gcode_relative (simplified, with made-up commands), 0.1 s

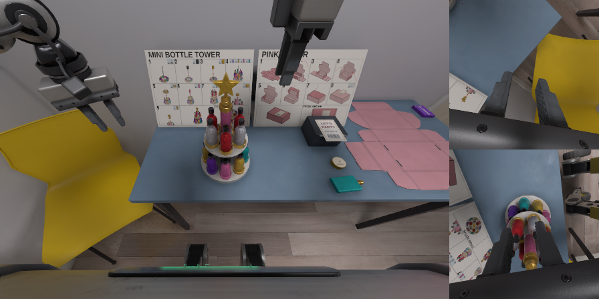R 417 -119 343, 0 0 -100, -100 0 0, 30. L 400 287 227, 0 0 -100, -46 89 0, 32. Base. Head 0 53. Camera 115 0 489, 61 0 -80, 0 -100 0

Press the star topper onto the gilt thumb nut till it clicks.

T1 G91 G1 X-2.5 Y-23.6 Z-4.2
